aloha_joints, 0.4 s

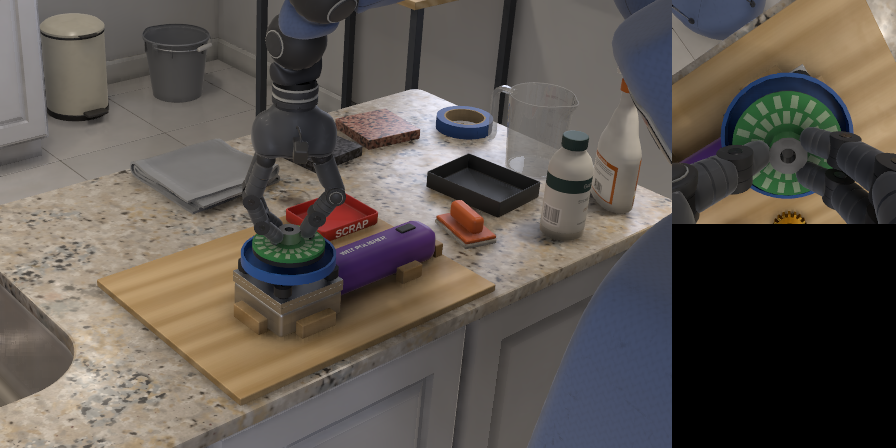R joints 127 20 -107 110 -74 31 126, 662 14 1062, 0 0 -100, 60 80 0, 21, tips 0 -22 176, 15 22 178, -15 21 177. Torso joints 565. Base. Camera -369 880 1784, 65 -60 -47, -66 -75 4
[2.221, 0.344, -1.874, 1.913, -1.296, 0.547, 2.193, 0.14, 0.000, -0.022, 0.176, 0.015, 0.022, 0.178, -0.015, 0.021, 0.177, 0.565, 0.000, 0.000, 0.000]

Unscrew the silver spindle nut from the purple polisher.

[2.273, 0.331, -1.945, 1.919, -1.215, 0.577, 1.403, 0.04, 0.000, -0.014, 0.173, 0.015, 0.014, 0.175, -0.015, 0.016, 0.176, 0.565, 0.000, 0.000, 0.001]
